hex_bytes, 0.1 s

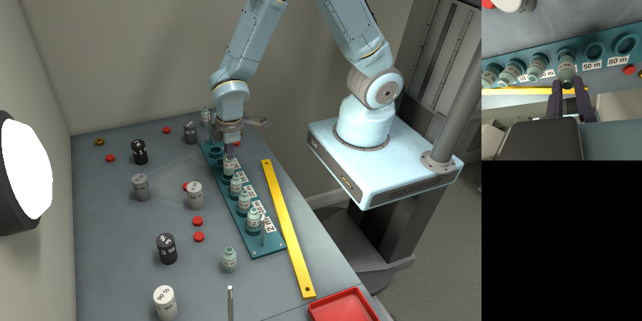R -28 618 742, -1 100 0, -35 0 94, 17. Camera 736, 0 65 76, 100 0 0

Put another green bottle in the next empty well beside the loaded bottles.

7FE80182A81B80A800D50
